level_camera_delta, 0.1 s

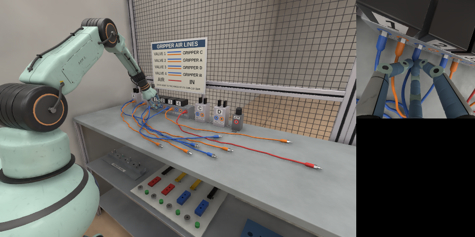R -148 309 1082, 36 89 29, 68 -4 -73, 0, tips 0 -14 147, 6 1 149, -3 1 148. Base. Camera 366, -1 34 94, 100 2 0

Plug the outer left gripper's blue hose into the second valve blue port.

R504501507501500500542t500527482i462480464m535481466 B500500500
